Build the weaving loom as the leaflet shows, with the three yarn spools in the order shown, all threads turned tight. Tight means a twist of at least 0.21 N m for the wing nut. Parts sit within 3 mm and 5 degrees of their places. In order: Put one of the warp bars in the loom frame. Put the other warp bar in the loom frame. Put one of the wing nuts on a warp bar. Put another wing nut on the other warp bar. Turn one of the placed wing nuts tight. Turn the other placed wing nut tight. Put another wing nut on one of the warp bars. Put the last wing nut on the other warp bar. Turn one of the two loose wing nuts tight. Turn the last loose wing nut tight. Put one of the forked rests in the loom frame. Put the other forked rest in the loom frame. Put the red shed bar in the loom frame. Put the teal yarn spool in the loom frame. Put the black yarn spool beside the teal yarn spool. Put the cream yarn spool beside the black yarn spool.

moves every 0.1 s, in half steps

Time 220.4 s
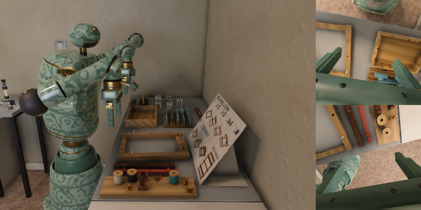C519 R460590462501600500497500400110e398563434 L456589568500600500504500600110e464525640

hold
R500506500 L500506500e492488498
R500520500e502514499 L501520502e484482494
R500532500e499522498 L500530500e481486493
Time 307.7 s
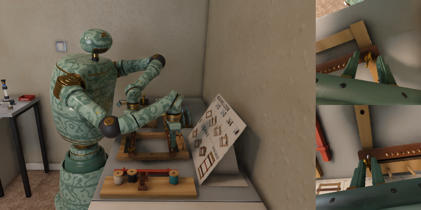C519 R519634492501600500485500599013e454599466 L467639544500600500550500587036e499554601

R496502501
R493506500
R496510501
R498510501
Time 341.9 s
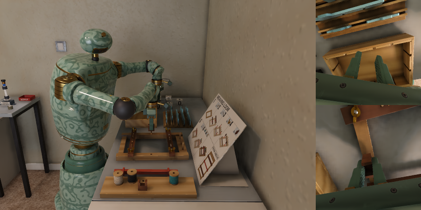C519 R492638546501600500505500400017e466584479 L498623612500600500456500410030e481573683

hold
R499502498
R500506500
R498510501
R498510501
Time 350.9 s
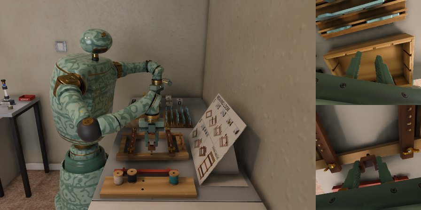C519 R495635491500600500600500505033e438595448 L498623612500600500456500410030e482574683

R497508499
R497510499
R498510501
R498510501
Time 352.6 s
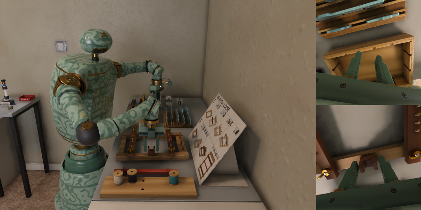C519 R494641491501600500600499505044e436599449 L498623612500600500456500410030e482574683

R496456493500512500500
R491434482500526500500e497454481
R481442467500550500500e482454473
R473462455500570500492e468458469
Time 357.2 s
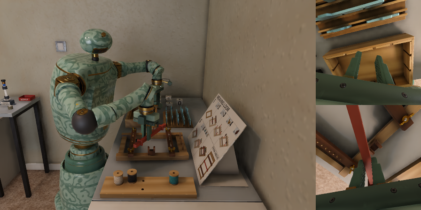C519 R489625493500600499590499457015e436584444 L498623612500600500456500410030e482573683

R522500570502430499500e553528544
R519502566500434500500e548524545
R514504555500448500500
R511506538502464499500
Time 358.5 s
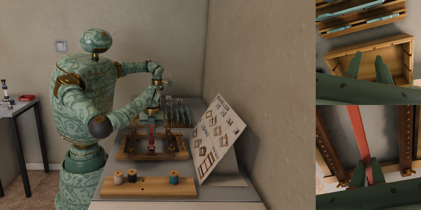C519 R494632507500600500600500505015e446595455 L498623612500600500456500410030e481573683

hold
hold
R499504498
R499508498
R500510500
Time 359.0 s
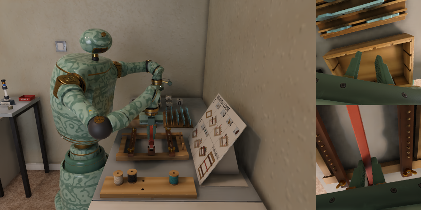C519 R494633507500600500600500505015e446596455 L498623612500600500456500410030e481573683

R500510500
R498510501
R498510501
R498510501503500501500
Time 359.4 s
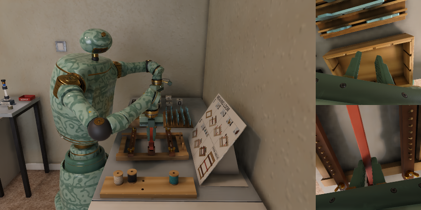C519 R494636507500600500600500505015e445597456 L498623612500600500456500410030e481573683

R500510500
R500510500
R498510501
R498508501
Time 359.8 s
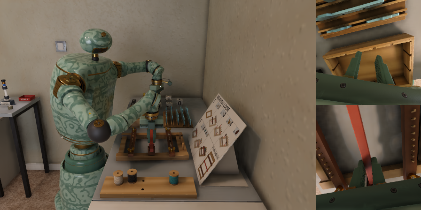C519 R494638507500600501600500505015e444600456 L498623612500600500456500410030e481573683

R500504500
hold
hold
R497500499500500500513
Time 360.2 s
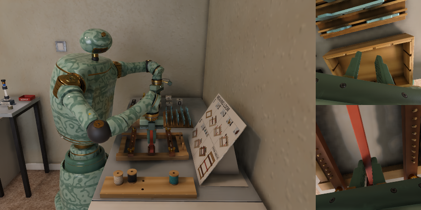C519 R494639507500600501600500505015e444600456 L498623612500600500456500410030e481573683

hold
hold
hold
R500498500
R502476496500504500500e505488497
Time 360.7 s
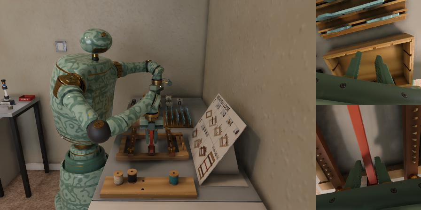C519 R494639507500600501600500505028e444600456 L498623612500600500456500410030e481573683

R504446488500508500500e510462489
R515438457497526499500e500450478
R530450421498548501520
R538474397500564500500
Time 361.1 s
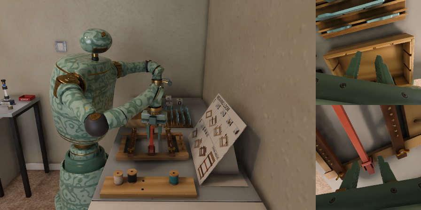C519 R498628495500600500598500479048e444591452 L498623612500600500456500410030e481573683

R542490389500568500500
R542496389499568498500
R543498386499570498500
R543498386499570498500
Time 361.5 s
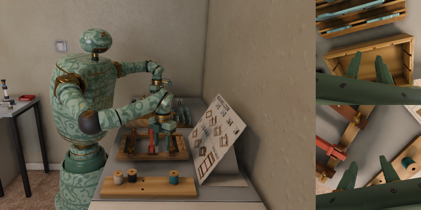C519 R507627470500600501575500434048e440587447 L498623612500600500456500410030e481573683

R542498389499570498500
R542502389497568499500
R541504392497566499500
R532512414499552498500
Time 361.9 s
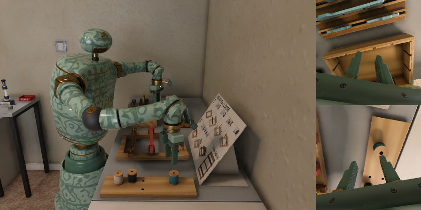C519 R515628450499600501539501408048e443584449 L498623612500600500456500410030e481573683

R522522443499536498500
R511520469497518499500
R503508491497506499500
hold
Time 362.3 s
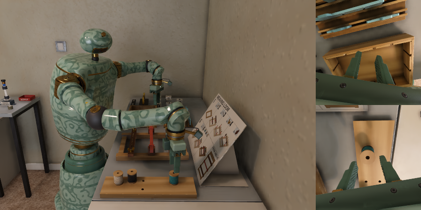C519 R517631442500600501522501403048e446584452 L498623612500600500456500410030e481573683

hold
R501500502
hold
R500502500499504498500
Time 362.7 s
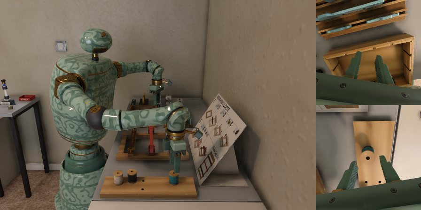C519 R518631442500600500522500403048e446584452 L498623612500600500456500410030e481573683

R498508501499516498500
R498518501500528500500
R501530502502532499500
R501538502502530499500
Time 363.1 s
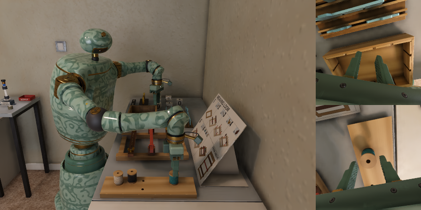C519 R518636442501600500503500400048e446585452 L498623612500600500456500410030e481573683

R498540501500518500500
R498532501
R498516501
hold
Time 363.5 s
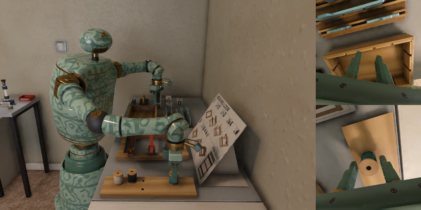C519 R518642442500600500498500400048e446588453 L498623612500600500456500410030e481573683

R500498500
R500498500499500498460
R500498500499500498460
R498498501500500500490
R498498501500500500490
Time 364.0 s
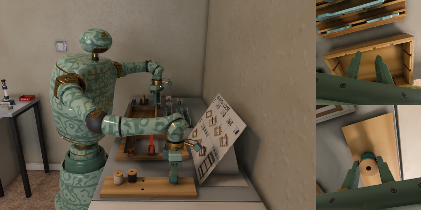C519 R518642442501600500498500400036e446589452 L498623612500600500456500410030e481573683

R500498500500500500490
hold
hold
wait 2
R498462501
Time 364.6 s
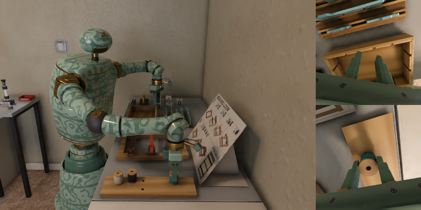C519 R518642442501600500498500400036e446588452 L498623612500600500456500410030e481573683

R499426506
R502408532500494500500
R507412565501488502500
R513440597501482502500
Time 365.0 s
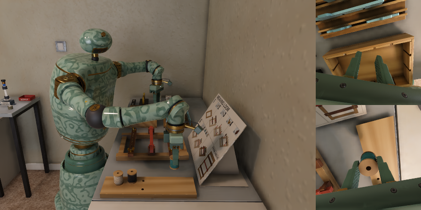C519 R518627446501600500501500400036e447581452 L498623612500600500456500410030e481573683

R516472619501478502500
R516492631500476500500
R517496632500476500500
R518498629501476502500
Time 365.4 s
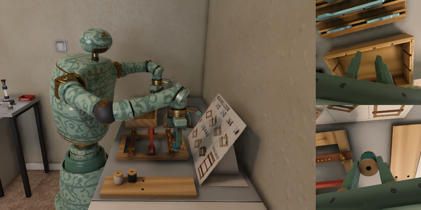C519 R523621475501600499519499402036e453580458 L498623612500600500456500410030e481573683

R519498631501476502500e544506557
R518500629502476499500e543508563
R517500628502476499500e542504568
R518498629500476500500e541498578
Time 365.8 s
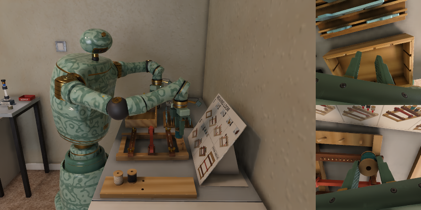C519 R527621503500600500536500407036e463581471 L498623612500600500456500410030e481573683

R517500628500476500500e541500585
R519506624501476497500
R517516613501478497500
R510530582502484499500
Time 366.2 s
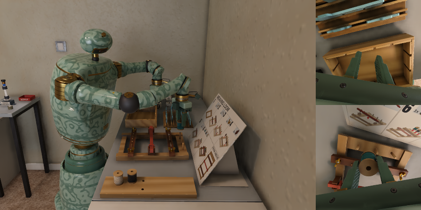C519 R531623529500600500552500414036e471581490 L498623612500600500456500410030e482574683

R505538544502492499500
R503528515
R501510504
R498500501500500500500
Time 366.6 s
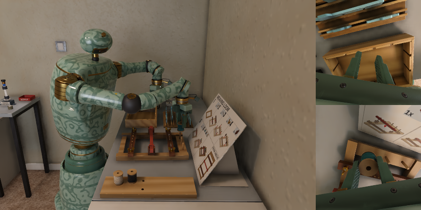C519 R532629535501600501555500416036e471584495 L498623612500600500456500410030e482574683

hold
hold
R498502497
R495506496499500503500
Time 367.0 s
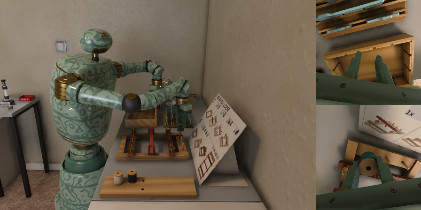C519 R532629535501600500555500416036e471584495 L498623612500600500456500410030e481574683

R495508496
R497510499
R497510499
R497510499
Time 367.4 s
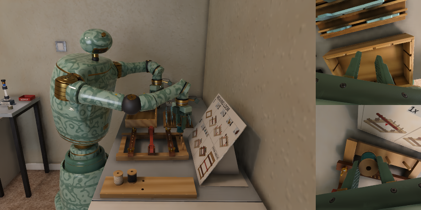C519 R531631535499600500555501416036e471585495 L498623612500600500456500410030e482574683

R499510498
R500510500
R500512500
R498510501
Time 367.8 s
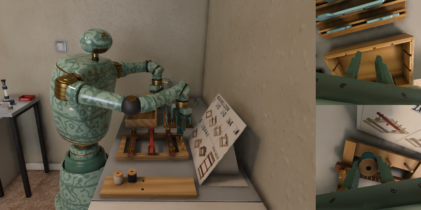C519 R531634534499600500555501416036e471587496 L498623612500600500456500410030e482574683

R498510501
R500510500
R500510500
R498510501
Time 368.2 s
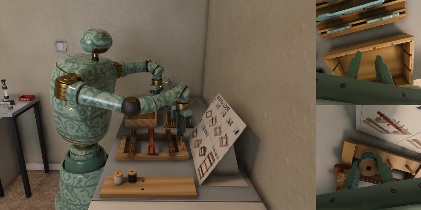C519 R531636535499600500555501416036e471588496 L498623612500600500456500410030e482574683

R497510499
R499510498
R500510500
R498510501
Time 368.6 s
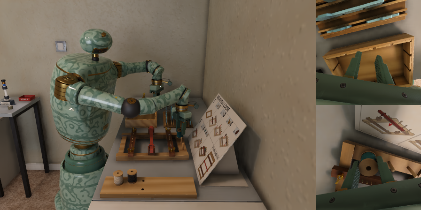C519 R531638534499600500555501416036e470590496 L498623612500600500456500410030e482574683

R498510501
R499510498
R500510500
R498506501
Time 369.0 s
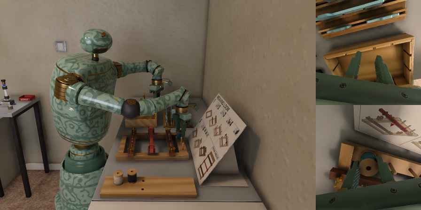C519 R531641534499600500555501416036e470591496 L498623612500600500456500410030e482574683

R498502501
hold
hold
R499500498500500500512
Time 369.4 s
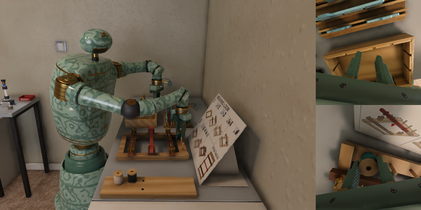C519 R531641535499600500555501416036e470591496 L498623612500600500456500410030e482574683

hold
hold
R498498501
R497484499
R495452492
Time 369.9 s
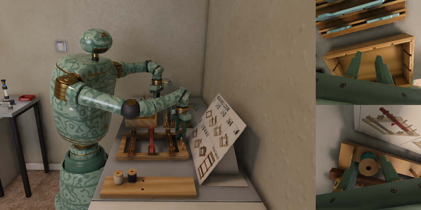C519 R531640534499600500555501416048e470591496 L498623612500600500456500410030e482574683

R484430472500504500500
R460434435500508500500
R441456402500510500500
R431480387500512500500
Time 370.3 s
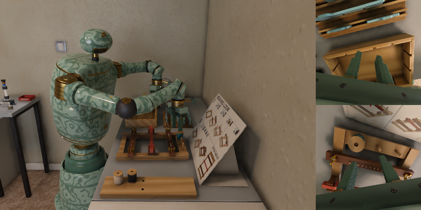C519 R524628522501600500551500414048e466585480 L498623612500600499456500410030e481574683

R428494382499512503500
R429500384499512503500e428504397
R429500384499514503500e419504405
R429500384499514503500e414500413
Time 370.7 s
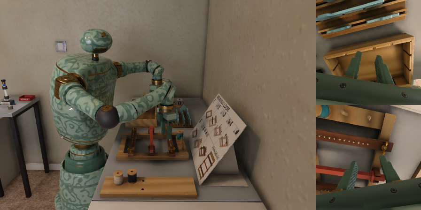C519 R510627498501600500543500410048e451586457 L498623612500600499456500410030e481573683

R428500382499512503500e407498420
R429500384501512502500e404496429
R429500381501514502500e400494439
R431500383498514501500
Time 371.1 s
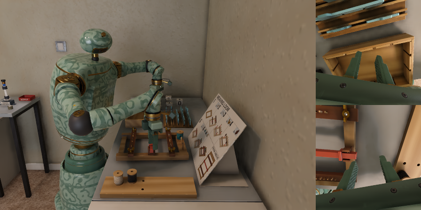C519 R497627476501600500535500406048e430585441 L498623612500600499456500410030e481573683

R431500383498512501500
R431504387498512501500
R439508399500512500500
R455518424500508500500
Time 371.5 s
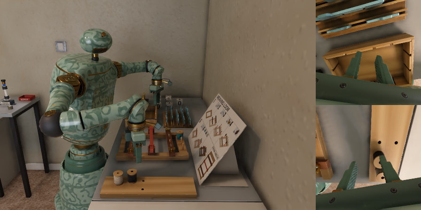C519 R480628449501600500525499403048e410582434 L498623612500600500456500410030e481573683

R473522455498504501500
R487514480498502501500
hold
hold
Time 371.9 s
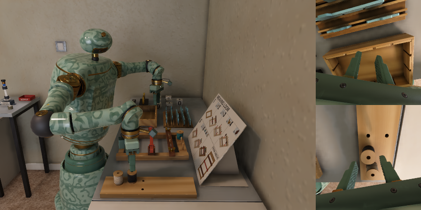C519 R477631443501600499524499403048e405582433 L498623612500600500456500410030e481573683

R500498500
R500502500500506500500
R500510500500518500500
R500518500500528500500
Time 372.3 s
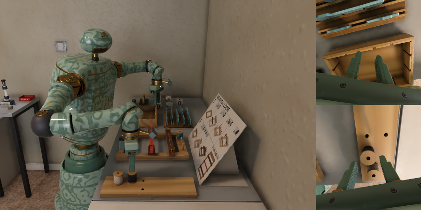C519 R477632443500600499515499401048e405582433 L498623612500600500456500410030e481573683

R500528500500534500500
R500536500500530500500
R500538500500518500500
R500530500
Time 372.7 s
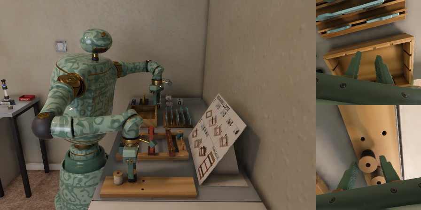C519 R477640443500600500497500400048e405584433 L498623612500600500456500410030e481573683

hold
R498502501
hold
R498500501500500500460
R500500500500500500460
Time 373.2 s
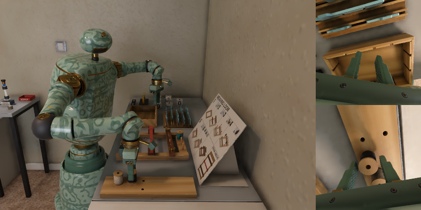C519 R477641443500600499498499400039e405585433 L498623612500600500456500410030e481573683

R500498500500500500461
hold
hold
hold
R498462501
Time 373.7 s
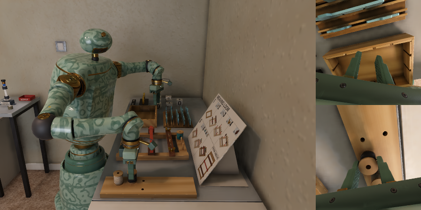C519 R477640443500600499498499400036e405585433 L498623612500600500456500410030e481573683

R503426505
R518408527500492500500
R538414554500482500500
R557442580500474500500
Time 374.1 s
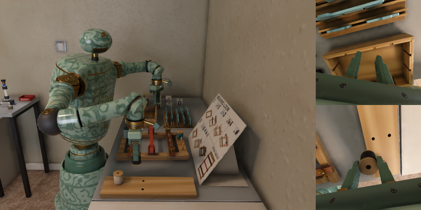C519 R483622451501600500506499400036e411581434 L498623612500600500456500410030e481573683

R569472598500468500500
R574492607500466500500
R574498607500466500500
R574500607500466500500
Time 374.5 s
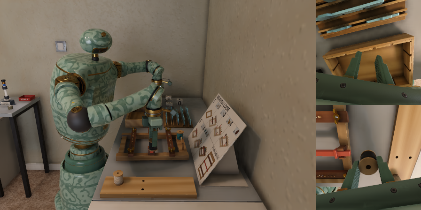C519 R499621473500600500531500405036e433581442 L498623612500600500456500410030e482573683

R574500607502466499500e596514566
R574500607501466497500e593516576
R577500607501466497500e587512586
R577498607501466497500e582506597
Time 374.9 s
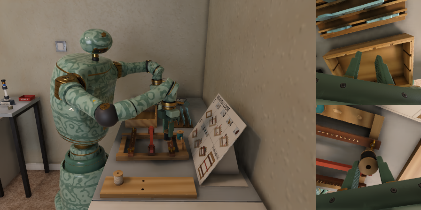C519 R515621496499600500553500415036e453583458 L498623612500600500456500410030e482573683

R574500607501466497500e573508605
R572510603501466497500
R569520598502468499500
R549532568501478497500
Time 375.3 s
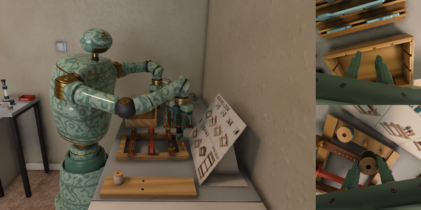C519 R530623517499600500572501430036e467584481 L498623612500600500456500410030e481573683

R527540537501488497500
R510530512
hold
hold
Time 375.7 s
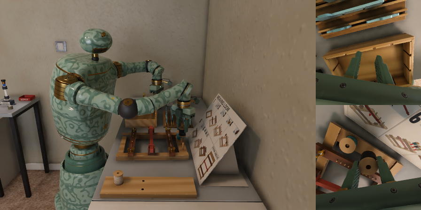C519 R532629520500600500574500433036e469588488 L498623612500600500456500410030e481573683

hold
R498502497
R496504498
R496508498
